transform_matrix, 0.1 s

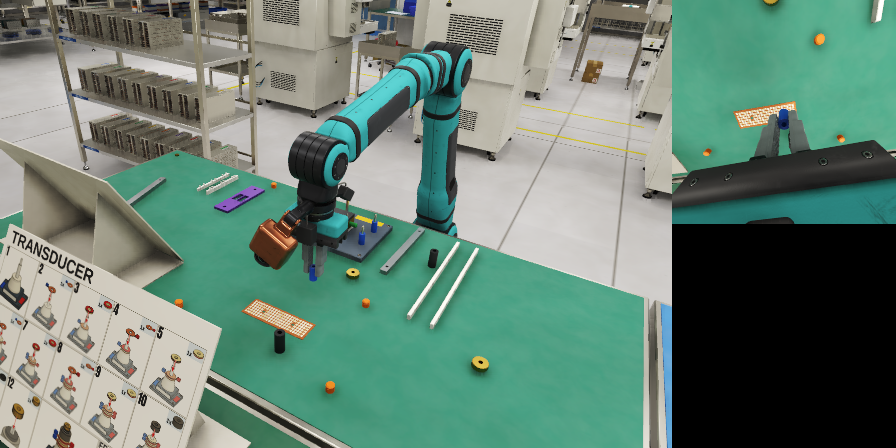R 712 -282 921, 1 0 -100, 30 95 0, 14. Camera 1453 -149 1460, -86 -11 -50, -16 99 6
matrix: -0.954 0.300 0.010 0.712 0.300 0.954 -0.001 -0.282 -0.010 0.002 -1.000 0.921; gripper: 0.014

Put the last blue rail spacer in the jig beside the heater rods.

matrix: -0.901 0.434 0.001 0.623 0.434 0.901 -0.006 -0.301 -0.004 -0.004 -1.000 0.923; gripper: 0.000
